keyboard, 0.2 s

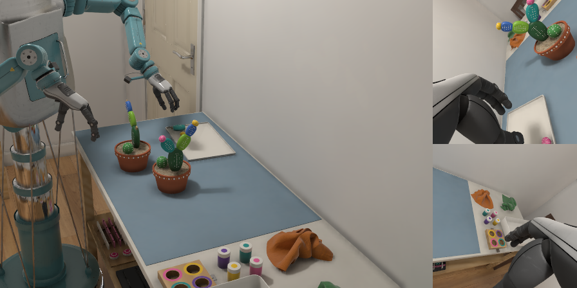R -356 616 1301, 0 100 0, 93 0 -36, 96, tips 15 -12 123, 21 106 124, 4 106 125. L -159 801 1934, 29 96 2, -70 20 68, 40, tips 15 -19 125, 24 -74 125, 6 -74 125. Base. Camera 976, 1 44 90, 100 -3 0

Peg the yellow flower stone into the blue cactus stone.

L> d15 f29 w30 e4 j2
